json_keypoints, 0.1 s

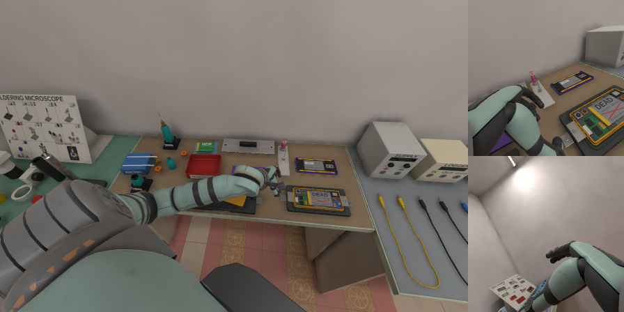R 296 -393 159, 100 5 8, 2 -93 36, 81, tips 13 -10 103, 18 89 104, 3 90 105. L 456 155 93, 23 -48 -85, -89 -45 1, 36, tips 12 -6 94, 13 -73 95, 5 -37 62. Base. Head 37 45. Camera 98 49 658, 50 42 -76, 60 -80 -5
{"right": {"points": [176.6, -399.4, 149.4, 294.9, -345.9, 141.2, 297.1, -439.9, 177.1], "thumb": [12.6, -10.3, 103.3], "index": [17.8, 89.0, 104.3], "middle": [3.4, 89.6, 105.3]}, "left": {"points": [428.3, 212.5, 194.2, 430.7, 142.2, 93.0, 481.0, 167.6, 92.3], "thumb": [12.5, -5.7, 94.5], "index": [12.8, -72.6, 95.4], "middle": [5.3, -36.7, 62.1]}, "base": [0.0, 0.0, 0.000], "head": [0.646, 0.794]}

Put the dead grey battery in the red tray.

{"right": {"points": [176.6, -399.7, 149.2, 294.9, -346.1, 141.1, 297.2, -440.1, 176.9]}, "left": {"points": [453.6, 164.9, 193.9, 457.9, 95.2, 92.3, 507.7, 121.5, 92.0], "thumb": [13.2, -5.5, 95.1], "index": [12.9, -72.3, 95.6], "middle": [5.2, -36.6, 61.9]}, "base": [-0.1, 0.1, 0.000], "head": [0.644, 0.793]}
